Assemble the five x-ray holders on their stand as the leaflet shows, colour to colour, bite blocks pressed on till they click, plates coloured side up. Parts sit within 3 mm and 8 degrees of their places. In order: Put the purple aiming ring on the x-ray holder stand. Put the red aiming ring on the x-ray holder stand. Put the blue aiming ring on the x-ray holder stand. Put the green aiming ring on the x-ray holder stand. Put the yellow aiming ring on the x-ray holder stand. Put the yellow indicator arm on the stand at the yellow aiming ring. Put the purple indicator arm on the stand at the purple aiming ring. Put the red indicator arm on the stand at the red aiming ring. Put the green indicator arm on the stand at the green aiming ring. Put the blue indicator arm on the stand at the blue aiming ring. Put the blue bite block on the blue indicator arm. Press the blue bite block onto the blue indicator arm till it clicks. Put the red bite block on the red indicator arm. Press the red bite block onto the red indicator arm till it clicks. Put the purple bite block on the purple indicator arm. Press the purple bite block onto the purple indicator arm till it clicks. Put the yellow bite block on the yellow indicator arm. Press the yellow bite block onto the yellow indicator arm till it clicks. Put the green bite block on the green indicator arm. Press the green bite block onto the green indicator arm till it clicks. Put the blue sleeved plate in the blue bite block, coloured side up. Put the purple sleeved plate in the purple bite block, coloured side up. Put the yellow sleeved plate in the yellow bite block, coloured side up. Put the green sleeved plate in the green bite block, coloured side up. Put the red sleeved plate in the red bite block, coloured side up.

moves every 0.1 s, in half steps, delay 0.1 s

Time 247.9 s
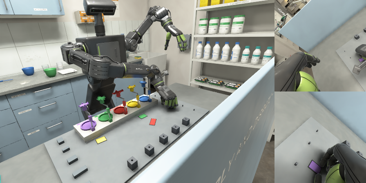C523 R538604430500600500567500426010t517527607i518560608m506543567r490540559l479539554e455537412 L552529478500600500433500574096t515512623i521394624m504394625r487393622l472396602e535474574

R496492498
R495476496
R492454496m500501499r499501499l500501499
R472434486
R445420474e455452459
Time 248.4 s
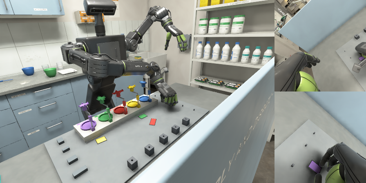C523 R535596429500600500567500426010t517527607i518560609m506544564r490541557l478541552e453532409 L552529478500600500433500574096t515512623i521394624m504394625r487393622l472396602e535474574

R421422463e434448447
R407430455e418454447
R399442451e404466448
R395444450e397466456
R392454449e391472463
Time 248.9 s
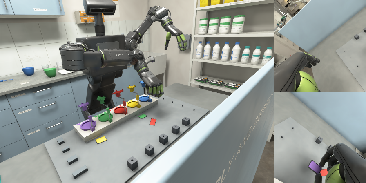C523 R512578417501600500567499426010t517527607i518560609m506544564r490541557l478541552e429521394 L552529478500600500433500574096t515512623i521394624m504394625r487393622l472396602e535474574

R391458448e381478471
R390460446e373480479
R389464444
R388468447
R388470447
